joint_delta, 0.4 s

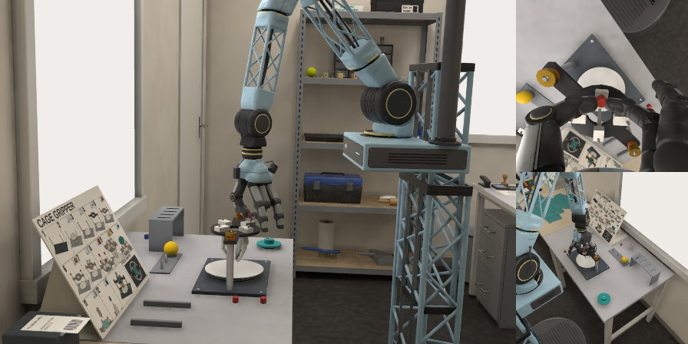R joints -17 35 6 134 -17 12 -92, 485 167 173, 0 0 -100, -65 76 0, 9, tips 0 -19 157, 30 94 177, 0 14 159, -30 94 177. Torso joints 651. Base. Camera 516 1873 574, -3 -99 -15, -100 2 3

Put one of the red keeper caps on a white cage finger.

R494509494500497489504491t500506497i500500500m500489494r500500499 B500500500
